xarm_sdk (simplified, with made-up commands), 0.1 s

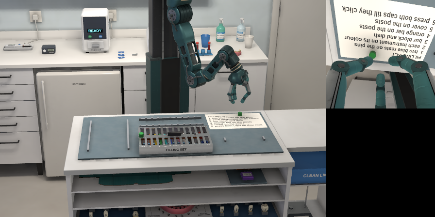R 412 194 102, 0 -1 -100, -58 -82 1, 37, tips 0 -26 152, 23 13 152, -23 13 152. Base. Camera 2624 -856 1139, -87 26 -41, 29 96 0
arm.set_servo_cartesian([411.8, 193.7, 101.5, 179.4, -0.4, -35.2])
arm.set_gripper_position(211)
arm.move_thumb(0.0, -26.3, 152.4)
arm.move_index(23.3, 13.5, 152.2)
arm.move_middle(-23.1, 13.4, 152.1)
base.move(0.0, 0.0, 0.0)

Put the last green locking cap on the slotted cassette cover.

arm.set_servo_cartesian([402.5, 218.5, 90.5, 179.9, -0.4, -32.8])
arm.set_gripper_position(212)
arm.move_index(23.8, 14.0, 152.2)
arm.move_middle(-23.5, 13.5, 151.5)
base.move(-0.1, 0.0, 0.0)
